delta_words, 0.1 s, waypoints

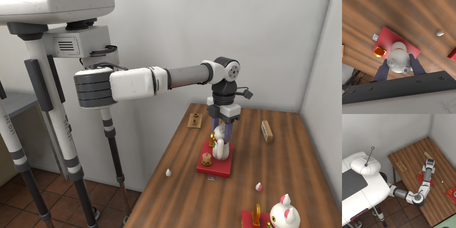R 153 415 627, 1 100 -1, 46 -1 -89, 53. Base. Camera 531, -2 47 88, 100 4 0

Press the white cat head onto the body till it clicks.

R down 2 ccw 1 open 16 B500500500
